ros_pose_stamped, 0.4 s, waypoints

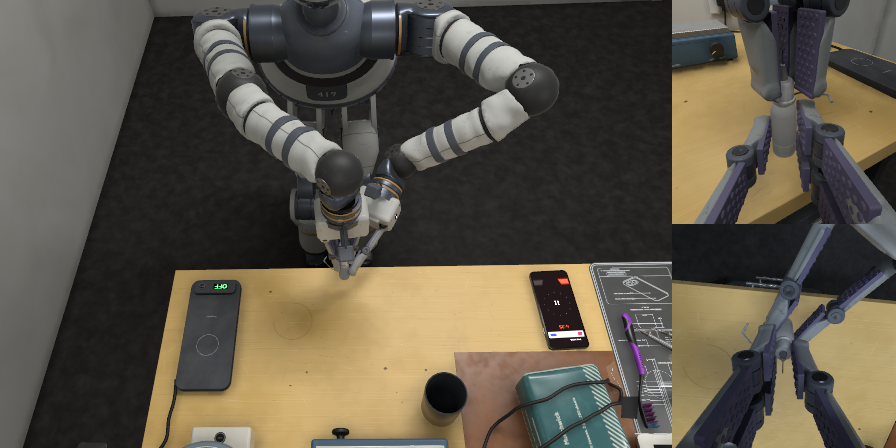R 529 37 99, 0 0 -100, -9 100 0, 12. L 517 43 51, 85 -47 -25, -48 -87 -1, 19. Camera 1020 60 936, -55 -4 -83, 0 100 -4
right_pose: {position: {x: 0.5290, y: 0.0372, z: 0.0993}, orientation: {x: 0.044, y: -0.999, z: 0.002, w: 0.000}}
right_gripper: {position: 0.0119}
left_pose: {position: {x: 0.5167, y: 0.0434, z: 0.0514}, orientation: {x: 0.764, y: -0.200, z: 0.594, w: 0.151}}
left_gripper: {position: 0.0191}

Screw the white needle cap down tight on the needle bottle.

right_pose: {position: {x: 0.5293, y: 0.0371, z: 0.0996}, orientation: {x: -0.350, y: -0.937, z: 0.000, w: -0.002}}
right_gripper: {position: 0.0096}
left_pose: {position: {x: 0.5167, y: 0.0434, z: 0.0514}, orientation: {x: 0.764, y: -0.199, z: 0.594, w: 0.151}}
left_gripper: {position: 0.0141}
